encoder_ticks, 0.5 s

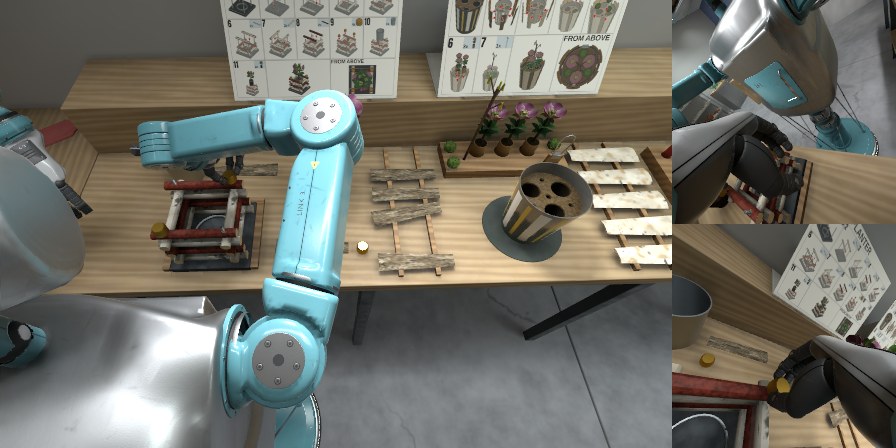R joints 110 16 -104 107 68 -96 120, 489 -68 172, 0 0 -100, 86 -50 0, 19, tips 16 30 124, 24 63 125, 6 66 125. L joints 118 51 -106 103 140 -85 -85, 380 198 233, 0 1 -100, 68 73 0, 36, tips 15 -22 124, 24 -72 126, 6 -72 125. Torso joints 320. Base. Camera -15 -300 787, 51 -1 -86, -3 -100 -1
3305,2234,869,3262,2820,960,3412,19,16,30,124,24,63,125,6,66,125,3395,2628,844,3217,3642,1081,1077,36,15,-22,124,24,-72,126,6,-72,125,320,0,0,2048

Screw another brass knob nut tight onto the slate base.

3302,2240,867,3263,2815,964,3409,20,16,29,124,24,64,125,6,67,125,3394,2627,845,3216,3642,1082,1077,36,15,-21,125,24,-73,125,6,-72,125,320,0,0,2048
